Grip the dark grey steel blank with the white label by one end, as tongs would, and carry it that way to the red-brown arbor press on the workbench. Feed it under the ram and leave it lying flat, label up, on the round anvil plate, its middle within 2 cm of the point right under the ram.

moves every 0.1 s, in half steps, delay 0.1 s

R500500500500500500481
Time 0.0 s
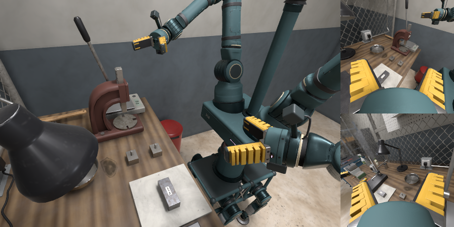C537 R480553416452516414414512550087e569506496 L540572323422527556558500581087e622509348

R503512489503496500500
R508532471504490499500
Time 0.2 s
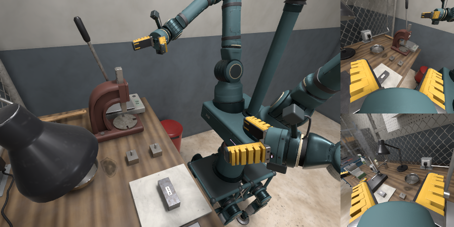C537 R480553416452516414414512550087e569506496 L540572323422527556558500581087e622509348

R511554449509482498500
R514568435511476498500
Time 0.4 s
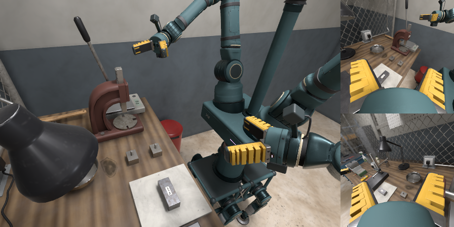C537 R482558412456518412412511546082e566506495 L540572323422527556558500581087e622509348

R519578426513472499500
R519580426513470499500
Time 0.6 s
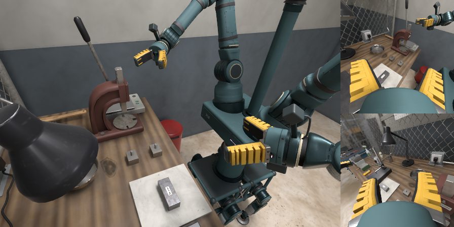C537 R483566404465523409408510538069e558507492 L540572323422527556558500581087e622509348

R520580427514470501500
R520580427514472501500
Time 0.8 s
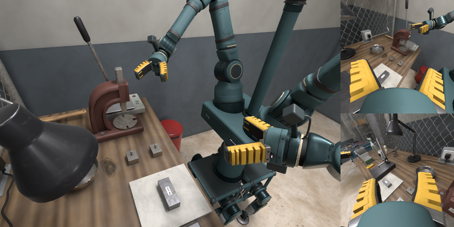C537 R485574396476527407404509527069e549508487 L540572323422527556558500581087e622509348

R519578426513472502500
R519578426513472502500
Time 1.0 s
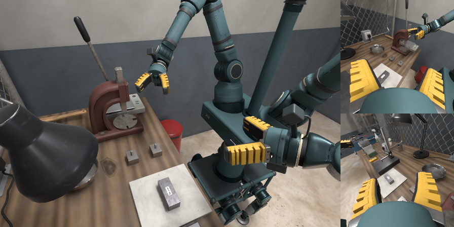C537 R487583388486532406402507518069e540511482 L540572323422527556558500581087e622509348

R519580426513472502500
R520580427514472503500
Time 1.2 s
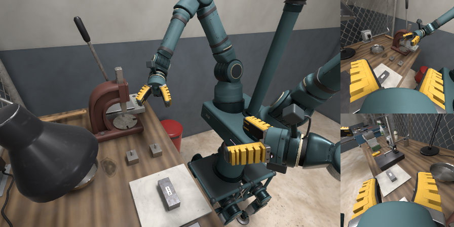C537 R489592380495536407400506507069e531514475 L540572323422527556558500581087e622509348

R520580424514470503500
R519580426513472505500
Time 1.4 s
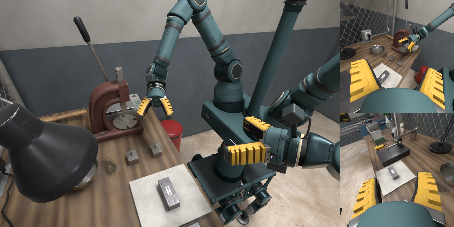C537 R491601372505541409400504496069e523519468 L540572323422527556558500581087e622509348

R518580429513472505500
R518578429513472505500
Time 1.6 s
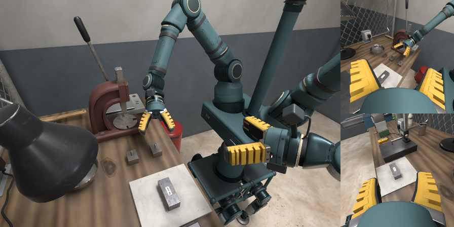C537 R493609364514545412401503486069e517525459 L540572323422527556558500581087e622509348

R518576429511472506500
R517572433510474507500
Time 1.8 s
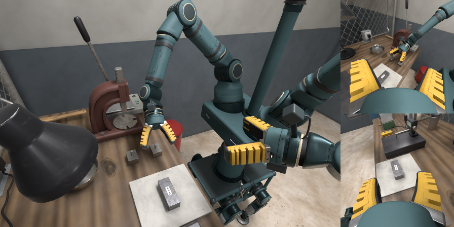C537 R495618356523550416403502475069e512530450 L540572324422527556558500581087e622509348

R515560445508478506500
R512546459507484505500
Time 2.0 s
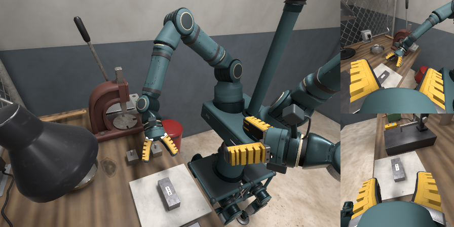C537 R497625349529553421406501466069e509537441 L540572323422527556558500581087e622509348

R507528475506490503500
R502514487
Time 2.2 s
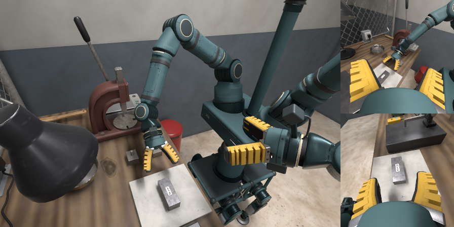C537 R498630345533556424408500461069e509541435 L540572323422527556558500581087e622509348

hold
hold
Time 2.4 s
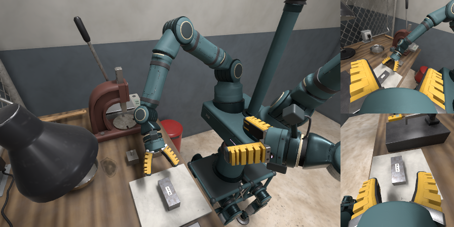C537 R498631344534556424409500460069e509542432 L540572323422527556558500581087e622509348

hold
hold
R505514487
